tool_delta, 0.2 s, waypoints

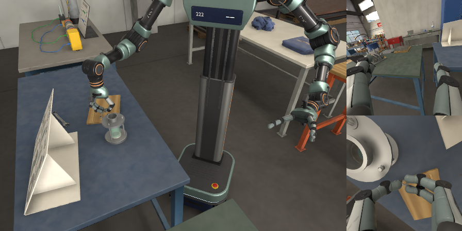R -344 701 967, 3 100 0, -99 2 17, 5, tips 0 -13 130, 12 8 131, -12 9 131. L 420 561 660, -71 7 -71, -67 28 69, 126, tips 0 75 145, 12 -74 147, -12 -74 147. Base. Camera 808, 0 60 80, 100 0 0

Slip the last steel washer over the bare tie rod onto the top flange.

R526471476498500461495t500504498i500497498m500497498 L500500500 B500500500
